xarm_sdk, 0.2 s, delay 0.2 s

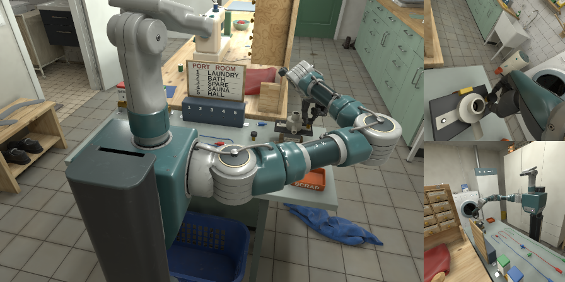R 594 -371 1006, 0 1 -100, 66 -76 0, 10, tips 13 30 124, 16 65 125, 6 43 71, -10 40 63, -21 39 57. Base. Camera -380 -223 1558, 80 18 -58, 22 -97 0
arm.set_servo_cartesian([593.6, -370.7, 1006.2, -179.8, -0.3, 40.9])
arm.set_gripper_position(86)
arm.move_thumb(13.0, 29.7, 123.9)
arm.move_index(15.8, 65.5, 124.7)
arm.move_middle(6.5, 43.2, 71.0)
arm.move_ring(-9.6, 40.4, 63.1)
arm.move_little(-20.9, 39.2, 57.2)
base.move(0.0, 0.0, 0.0)

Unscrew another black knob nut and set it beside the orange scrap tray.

arm.set_servo_cartesian([593.0, -372.4, 1007.5, -179.8, -0.3, 84.3])
arm.set_gripper_position(0)
arm.move_thumb(18.0, 50.7, 116.9)
arm.move_index(18.0, 47.1, 118.7)
arm.move_middle(6.5, 43.1, 66.6)
arm.move_ring(-9.5, 40.2, 58.9)
arm.move_little(-20.6, 39.0, 54.0)
base.move(0.1, 0.0, 0.0)
